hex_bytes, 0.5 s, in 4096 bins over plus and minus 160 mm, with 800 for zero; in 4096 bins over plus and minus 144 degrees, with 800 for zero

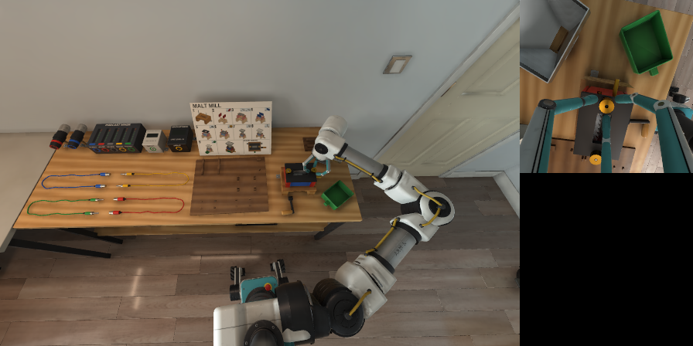R 255 829 457, 0 100 -1, -32 -1 -95, 36, tips 0 -24 200, 21 12 199, -21 12 199. Base. Camera 980, 0 88 47, 100 0 0

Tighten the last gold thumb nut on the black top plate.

8027F780A80080258CD9E80084C8007CD7E380982F7DF7FA800800800
